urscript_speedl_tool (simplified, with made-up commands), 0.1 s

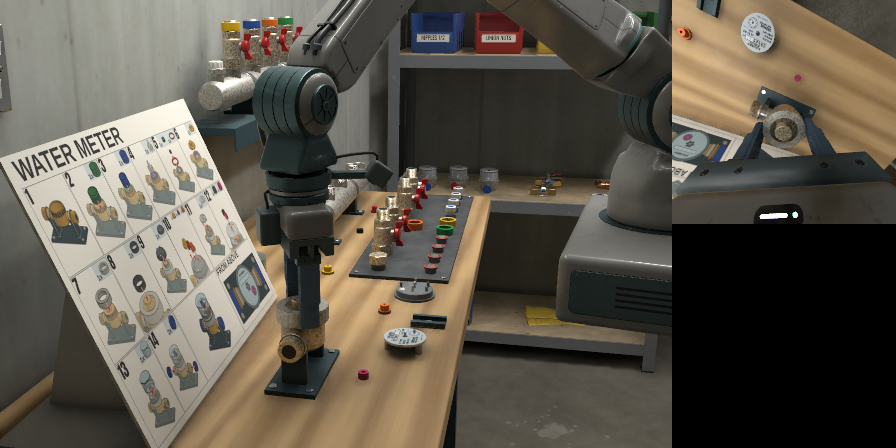R -40 325 822, 1 100 1, 26 0 -96, 57. Camera 401, 0 27 96, 100 1 0

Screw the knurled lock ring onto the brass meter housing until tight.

speedl(in_tool([0.001, 0.001, 0.000, 0.03, -0.05, 2.07]), a=5)
rq_move(138)
